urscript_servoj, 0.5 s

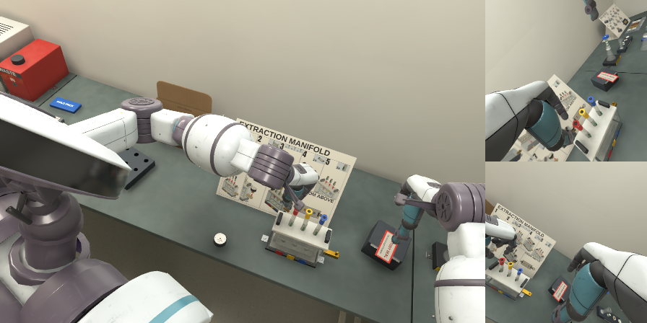R joints 83 78 -46 115 82 -73 18, 636 -404 417, 0 0 -100, 95 31 0, 59, tips 22 3 153, 21 113 155, 9 54 93. L joints 86 15 -73 115 33 -99 71, 618 -164 271, 5 -1 -100, -98 21 -5, 14, tips 21 -34 153, 23 -82 155, 9 -54 92. Torso joints 503. Camera 39 -313 1063, 56 33 -76, 61 -78 11
servoj([1.4510, 1.3624, -0.8043, 2.0146, 1.4248, -1.2779, 0.3078]) # right
rq_move(128) # right
set_thumb([0.022, 0.003, 0.153]) # right
set_index([0.021, 0.113, 0.155]) # right
set_middle([0.009, 0.054, 0.093]) # right
servoj([1.5090, 0.2694, -1.2660, 2.0029, 0.5808, -1.7233, 1.2408]) # left
rq_move(226) # left
set_thumb([0.021, -0.034, 0.153]) # left
set_index([0.023, -0.082, 0.155]) # left
set_middle([0.009, -0.054, 0.092]) # left
set_torso([0.503])

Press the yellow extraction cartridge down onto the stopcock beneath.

servoj([1.4517, 1.3618, -0.8042, 2.0151, 1.4244, -1.2791, 0.3084]) # right
set_middle([0.009, 0.054, 0.092]) # right
servoj([1.5102, 0.2150, -1.2752, 1.9735, 0.5413, -1.8284, 1.3558]) # left
set_thumb([0.022, -0.034, 0.153]) # left
set_index([0.022, -0.082, 0.155]) # left
